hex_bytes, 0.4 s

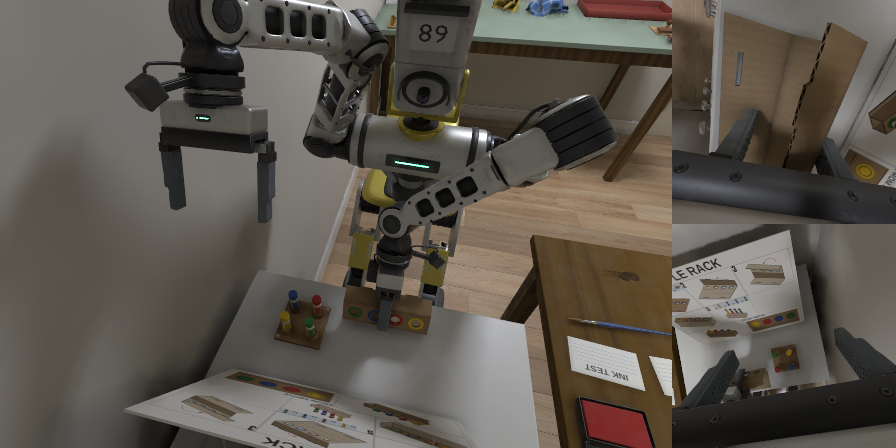R -150 304 324, -8 90 -43, -97 3 24, 110. L 87 658 368, -10 90 -42, -20 -43 -88, 59. Base. Camera 689, -1 72 69, 100 2 0

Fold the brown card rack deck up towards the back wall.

8008008008008008000008208258979D580680A62D800800800
